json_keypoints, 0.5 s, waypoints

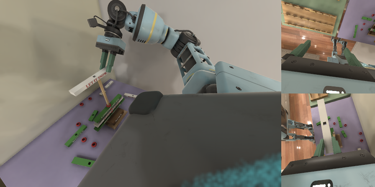R 450 -323 345, 0 62 -79, 100 0 0, 24. L 372 344 548, 0 0 -100, 0 -100 0, 110. Base. Head -63 45. Camera 152 -72 551, 32 -63 -71, -89 -46 0
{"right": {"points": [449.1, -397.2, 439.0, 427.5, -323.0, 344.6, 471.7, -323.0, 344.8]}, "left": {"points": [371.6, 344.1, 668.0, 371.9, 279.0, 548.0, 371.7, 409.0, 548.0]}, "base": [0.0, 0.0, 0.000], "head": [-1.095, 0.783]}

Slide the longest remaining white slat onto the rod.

{"right": {"points": [457.2, -407.5, 438.8, 441.9, -333.2, 344.5, 473.5, -333.3, 344.6]}}
